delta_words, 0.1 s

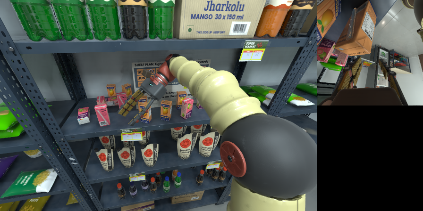R -118 309 412, -66 62 -42, 64 19 -74, 58. Base. Head -10 32. Camera 400, 0 53 85, 100 0 0

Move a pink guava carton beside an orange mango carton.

R left 32 up 11 away 27 tipnear 5 cw 8 tipleft 2 B500500500 E500501
